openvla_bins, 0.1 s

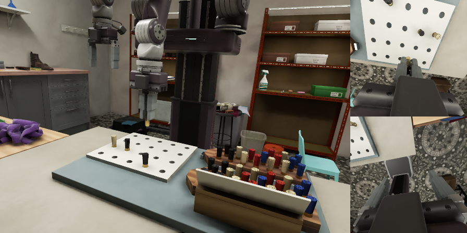R -263 -192 755, -6 97 26, -91 -16 39, 94. L -80 -5 594, -7 97 25, -91 -17 38, 13. Base. Camera 270, 6 -97 -25

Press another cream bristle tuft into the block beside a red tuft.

128 128 128 128 128 128 255 145 130 124 128 128 128 0 128 128 128
